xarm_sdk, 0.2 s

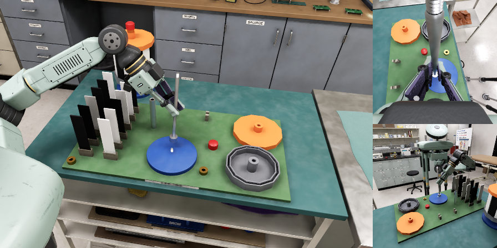R 668 -169 186, 1 -65 -76, -100 1 -2, 9. Base. Camera 43 -368 693, 73 19 -65, 27 -96 3
arm.set_servo_cartesian([668.2, -169.2, 186.1, -178.2, -40.7, -91.8])
arm.set_gripper_position(67)
base.move(0.0, 0.0, 0.0)

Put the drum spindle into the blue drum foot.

arm.set_servo_cartesian([648.7, -164.4, 185.2, -180.2, -44.6, -91.4])
arm.set_gripper_position(3)
